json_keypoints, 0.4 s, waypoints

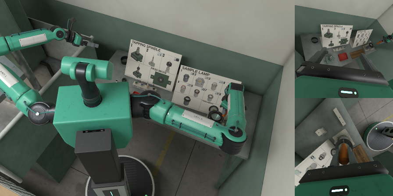R 165 -726 1080, -1 -1 -100, -58 81 0, 25. L 562 42 1345, 23 -78 -58, -85 -45 27, 110. Base. Camera -562 -188 2283, 59 -5 -81, -9 -100 -1
{"right": {"points": [166.6, -725.2, 1200.2, 178.5, -744.1, 1080.2, 152.4, -707.6, 1080.2]}, "left": {"points": [533.7, 136.1, 1414.2, 506.5, 12.9, 1362.1, 617.0, 71.9, 1327.2]}, "base": [0.0, 0.0, 0.000]}

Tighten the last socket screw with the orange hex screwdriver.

{"right": {"points": [167.3, -724.8, 1200.3, 165.8, -735.4, 1080.3, 167.0, -715.5, 1080.2]}, "left": {"points": [534.0, 136.8, 1415.2, 506.9, 13.6, 1363.1, 617.4, 72.6, 1328.3]}}
